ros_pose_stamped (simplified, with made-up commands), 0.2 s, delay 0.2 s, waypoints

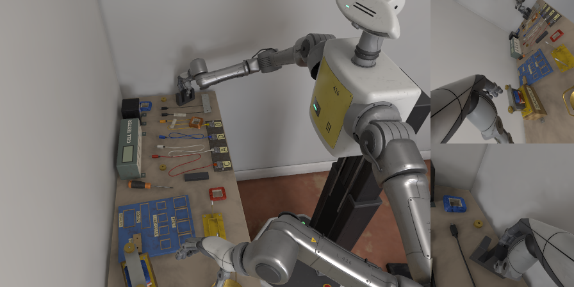R 556 -685 62, 2 -2 -100, 51 -86 2, 24, tips 15 29 134, 27 69 135, 9 70 135, -10 43 65. L 578 432 341, 47 18 -87, -50 86 -8, 104, tips 9 10 133, 25 -112 135, 6 -113 135, -11 -113 131. Base. Camera 592 756 1109, -10 -70 -71, -99 14 0
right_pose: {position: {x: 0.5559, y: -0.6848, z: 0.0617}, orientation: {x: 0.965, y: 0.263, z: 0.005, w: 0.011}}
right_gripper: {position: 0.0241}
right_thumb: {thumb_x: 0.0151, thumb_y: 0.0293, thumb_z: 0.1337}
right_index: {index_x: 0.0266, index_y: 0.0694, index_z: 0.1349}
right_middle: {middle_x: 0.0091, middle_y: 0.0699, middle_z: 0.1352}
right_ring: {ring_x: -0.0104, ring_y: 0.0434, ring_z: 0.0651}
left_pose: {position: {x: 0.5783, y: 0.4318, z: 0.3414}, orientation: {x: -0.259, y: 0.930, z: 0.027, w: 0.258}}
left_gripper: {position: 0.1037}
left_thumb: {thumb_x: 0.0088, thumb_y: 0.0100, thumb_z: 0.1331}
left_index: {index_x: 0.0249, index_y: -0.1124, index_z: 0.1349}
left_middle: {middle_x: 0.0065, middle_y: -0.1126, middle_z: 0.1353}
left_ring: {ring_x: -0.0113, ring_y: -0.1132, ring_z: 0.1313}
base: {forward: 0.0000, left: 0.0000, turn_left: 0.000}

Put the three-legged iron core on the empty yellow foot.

right_pose: {position: {x: 0.5563, y: -0.6842, z: 0.0619}, orientation: {x: 0.962, y: 0.271, z: 0.007, w: 0.015}}
right_gripper: {position: 0.0095}
right_thumb: {thumb_x: 0.0191, thumb_y: 0.0693, thumb_z: 0.1164}
right_index: {index_x: 0.0231, index_y: 0.0498, index_z: 0.1277}
right_middle: {middle_x: 0.0060, middle_y: 0.0479, middle_z: 0.1250}
right_ring: {ring_x: -0.0104, ring_y: 0.0444, ring_z: 0.0630}
left_pose: {position: {x: 0.5785, y: 0.4325, z: 0.3410}, orientation: {x: -0.259, y: 0.930, z: 0.027, w: 0.258}}
left_thumb: {thumb_x: 0.0088, thumb_y: 0.0099, thumb_z: 0.1331}
left_index: {index_x: 0.0249, index_y: -0.1125, index_z: 0.1348}
left_middle: {middle_x: 0.0065, middle_y: -0.1125, middle_z: 0.1353}
left_ring: {ring_x: -0.0114, ring_y: -0.1133, ring_z: 0.1313}
base: {forward: 0.0000, left: 0.0004, turn_left: 0.000}
